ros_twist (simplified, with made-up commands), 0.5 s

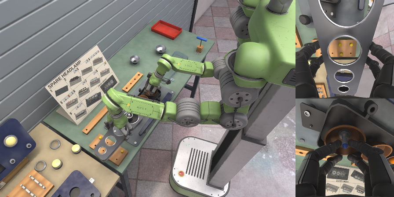R 487 -67 76, 37 8 -93, -21 98 0, 11, tips 18 -13 147, 18 14 147, -18 13 147, -18 -13 147. L 512 298 159, 0 0 -100, -97 26 0, 92, tips 19 54 147, 18 -54 147, -18 -51 147, -18 52 147. Base. Camera 213 749 1094, 20 -58 -79, -94 -33 0

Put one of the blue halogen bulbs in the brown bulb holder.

right_twist: {linear: {x: 0.000, y: 0.000, z: 0.000}, angular: {x: 0.00, y: 0.00, z: 0.00}}
right_gripper: {position: 0.000}
right_thumb: {thumb_x: 0.000, thumb_y: 0.051, thumb_z: -0.030}
right_index: {index_x: 0.000, index_y: -0.070, index_z: -0.047}
right_middle: {middle_x: 0.000, middle_y: -0.072, middle_z: -0.047}
right_ring: {ring_x: 0.000, ring_y: 0.072, ring_z: -0.047}
left_twist: {linear: {x: 0.000, y: 0.000, z: 0.000}, angular: {x: 0.00, y: 0.00, z: 0.00}}
left_gripper: {position: 0.077}
left_thumb: {thumb_x: 0.000, thumb_y: 0.000, thumb_z: 0.000}
left_index: {index_x: 0.000, index_y: 0.000, index_z: 0.000}
left_middle: {middle_x: 0.000, middle_y: 0.000, middle_z: 0.000}
left_ring: {ring_x: 0.000, ring_y: 0.000, ring_z: 0.000}
cmd_vel: {linear: {x: 0.000, y: 0.000}, angular: {z: 0.000}}
